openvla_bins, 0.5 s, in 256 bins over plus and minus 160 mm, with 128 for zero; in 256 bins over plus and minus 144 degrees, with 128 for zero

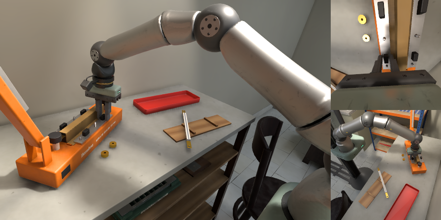R -223 21 751, -13 89 45, -96 -22 16, 20. Base. Camera 465, 13 -88 -45

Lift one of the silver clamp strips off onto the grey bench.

130 117 122 128 128 128 0 128 128 128
